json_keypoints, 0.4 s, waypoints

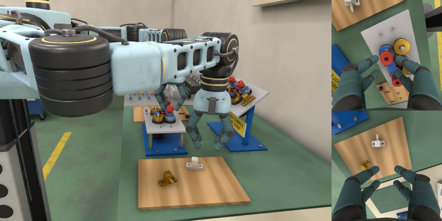R 496 -290 136, 1 1 -100, 94 -35 0, 31, tips 19 -23 131, 19 24 131, -19 23 131, -19 -23 131. L 453 -22 141, 0 0 -100, -92 39 0, 34, tips 19 25 131, 19 -25 131, -19 -25 131, -19 25 131. Base. Camera 308 -759 392, 16 93 -34, 99 -16 3
{"right": {"points": [495.4, -290.6, 256.1, 472.5, -280.9, 136.0, 519.9, -298.7, 136.2], "thumb": [18.5, -23.1, 131.2], "index": [18.6, 23.8, 131.4], "middle": [-18.6, 22.9, 131.0], "ring": [-18.6, -23.2, 131.4]}, "left": {"points": [452.2, -22.2, 261.0, 427.9, -11.6, 141.0, 477.2, -32.8, 141.1], "thumb": [18.8, 25.2, 130.7], "index": [18.6, -24.6, 130.6], "middle": [-18.6, -24.7, 130.9], "ring": [-18.6, 24.8, 131.0]}, "base": [0.0, 0.0, 0.000]}

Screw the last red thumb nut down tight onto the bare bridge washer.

{"right": {"points": [495.3, -290.4, 255.8, 472.5, -280.9, 135.7, 519.8, -298.6, 135.9], "thumb": [18.4, -23.8, 131.3], "index": [18.6, 24.2, 132.1], "middle": [-18.6, 22.9, 130.9], "ring": [-18.6, -23.3, 131.3]}, "left": {"points": [434.2, -24.4, 260.7, 412.9, -40.1, 140.8, 454.7, -8.8, 140.6], "thumb": [18.8, 23.2, 130.7], "index": [18.6, -24.0, 130.5], "middle": [-18.6, -24.1, 130.5], "ring": [-18.6, 23.3, 131.0]}, "base": [-0.1, -0.1, 0.000]}
